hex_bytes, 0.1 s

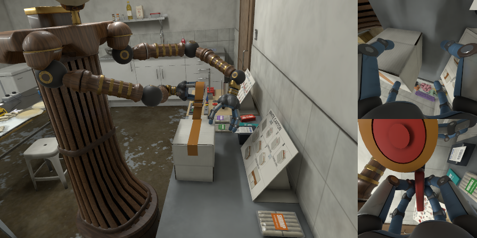R 125 483 1395, 98 1 -21, 12 79 60, 13, tips 0 -17 175, 27 5 179, 18 16 172, -10 -6 170. L 196 601 1134, -38 84 -38, 69 53 49, 162, tips 0 90 179, 90 0 179, 0 -91 179, -90 0 179. Base. Camera 1544, -3 43 90, 100 7 0

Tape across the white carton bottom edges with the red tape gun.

83D8837D77F07F4813FF58008008008008008007FE7F37F88008008008018028058008008003EE800800800800800800800800800800800800800800800
